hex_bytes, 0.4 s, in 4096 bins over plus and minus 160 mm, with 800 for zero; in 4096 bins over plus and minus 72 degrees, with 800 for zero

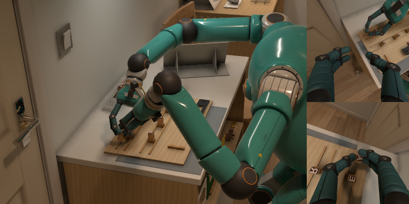R -138 874 1370, -25 72 -65, -96 -29 5, 8, tips 0 -13 145, 12 9 145, -12 16 147. L -86 763 1226, -41 79 46, 75 0 66, 38, tips 0 28 145, 12 -27 146, -12 -27 146. Base. Camera 943, -2 49 87, 100 4 0

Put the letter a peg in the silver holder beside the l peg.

6008E44DA80F7DC801FFF800800800800800800800800800800800800800800800B25800800800800800800800800800800800800
